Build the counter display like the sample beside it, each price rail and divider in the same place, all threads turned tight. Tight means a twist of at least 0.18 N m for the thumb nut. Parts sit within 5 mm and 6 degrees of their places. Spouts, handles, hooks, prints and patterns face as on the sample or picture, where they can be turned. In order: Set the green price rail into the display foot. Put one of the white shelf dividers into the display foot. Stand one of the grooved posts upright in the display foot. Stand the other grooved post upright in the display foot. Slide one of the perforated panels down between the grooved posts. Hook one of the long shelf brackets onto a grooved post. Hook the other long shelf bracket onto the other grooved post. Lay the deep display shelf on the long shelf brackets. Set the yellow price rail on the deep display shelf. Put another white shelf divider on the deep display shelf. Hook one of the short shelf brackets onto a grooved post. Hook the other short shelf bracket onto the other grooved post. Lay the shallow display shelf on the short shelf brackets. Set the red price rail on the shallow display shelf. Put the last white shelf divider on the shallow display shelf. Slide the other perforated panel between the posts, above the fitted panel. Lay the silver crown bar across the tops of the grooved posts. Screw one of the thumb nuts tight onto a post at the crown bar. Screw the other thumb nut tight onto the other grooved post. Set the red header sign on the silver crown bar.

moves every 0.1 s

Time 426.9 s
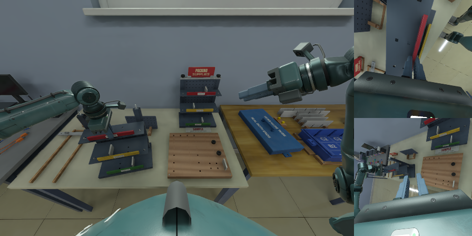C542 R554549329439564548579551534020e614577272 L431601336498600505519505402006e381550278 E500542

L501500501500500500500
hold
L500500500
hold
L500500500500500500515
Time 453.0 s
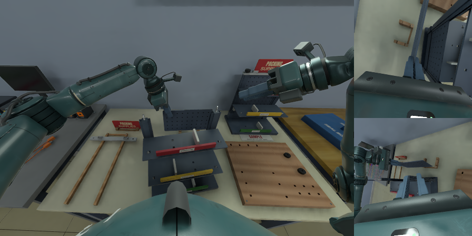C542 R554548329439564548579551534020e614576272 L497583347533594503505501400002e416548307 E500542

L499494493
L500498498
hold
hold
R500498500 L500498500
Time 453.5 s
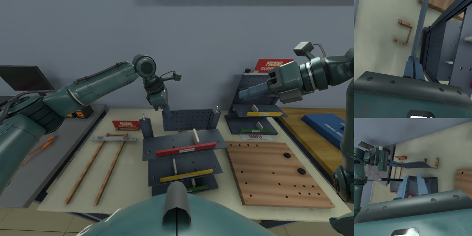C542 R554548329439564548579551534020e614576272 L496582346533594502505501400002e416547307 E500542

R500492500e500492499 L500492500e499491500
R500484500e500484499 L500484500e499482500
R500478499e500478500 L500477500500500499500e499477500
R500474499e500475503 L500473500e500477500
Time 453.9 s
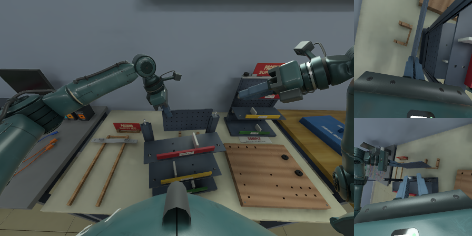C542 R554548329439564548579551534020e614576273 L496581346533594502505500400002e415547307 E500542

R500475500e500476502 L500474500e500477500
R500478501e500478501 L500478500e500478500
R500480500e500479500 L500480500e500479500
R500480500e500480500 L500480500e500480500
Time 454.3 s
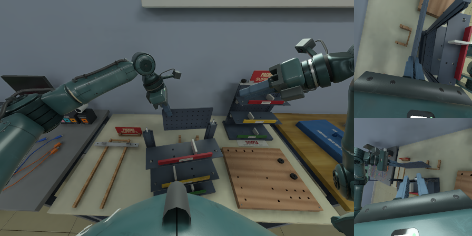C542 R554547329439564548579551534020e614575273 L496580346534594502505500400002e415546307 E500542

R500483500e500482498 L500483500e500482500
R500490500e500489495 L500490500e500487499
hold
hold
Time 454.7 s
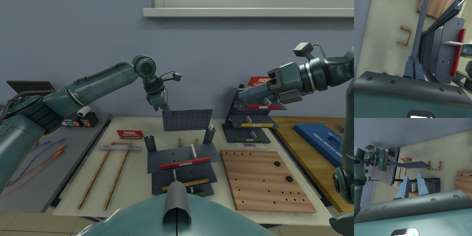C542 R554549329439564548580550534020e614577272 L496582346533594502505500400002e415547307 E500542

hold
hold
L500498499500499500500
L497493497501498500500
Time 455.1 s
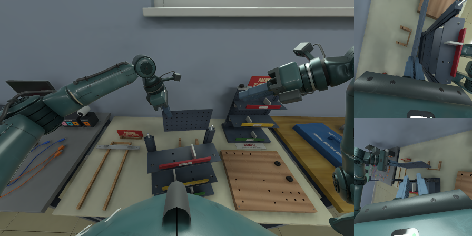C542 R554549329439564548579551534020e614576272 L496582345533594502506500400002e415547307 E500542

L494487494502496500500
L491478490503494499500
L488471486504492499500
L486466482504493499500
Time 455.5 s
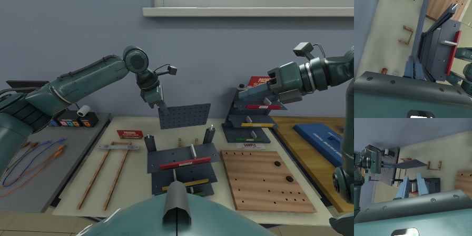C542 R554549329439564548579551534020e614576272 L493573342533594510514505401002e410544304 E500542

L486463478502495499500
L490465471498499500500
L495470466496501500500
L499476466496502500500
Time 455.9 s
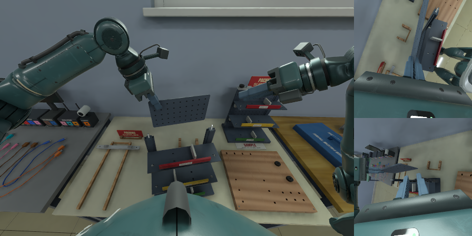C542 R554549329439564548579551534020e614577272 L488558330534594510518505402002e404537302 E500542

L501483470497502500500e498489498
R500500500 L501491479497501500500e498491498
L501497486498501500500
L501500493
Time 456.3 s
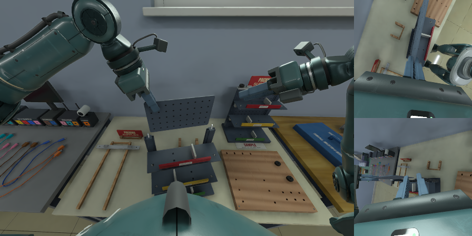C542 R554548329439564548579551534020e614576272 L488553320533594506516501401002e403533301 E500542

hold
hold
hold
hold
L502505500
